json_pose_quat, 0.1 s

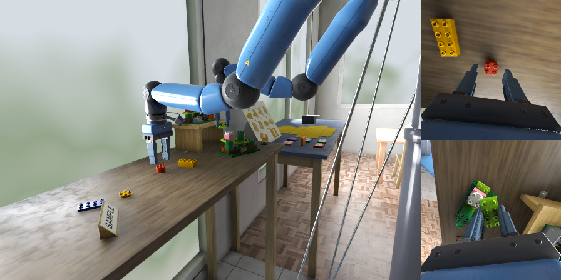R 545 -44 1039, 0 0 -100, 86 52 0, 31. L 591 254 958, 0 0 -100, -12 99 0, 50. Base. Camera -88 787 1198, 63 -75 -21, -77 -64 -4
{"right": {"position": [0.545, -0.044, 1.039], "rotation": [0.001, -0.491, -0.871, -0.002], "gripper": 0.031}, "left": {"position": [0.591, 0.254, 0.958], "rotation": [0.002, 0.061, -0.998, -0.002], "gripper": 0.050}, "base": [0.000, 0.000, 0.000]}

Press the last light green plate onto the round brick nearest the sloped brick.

{"right": {"position": [0.542, -0.082, 1.038], "rotation": [0.000, -0.562, -0.827, -0.002], "gripper": 0.000}}
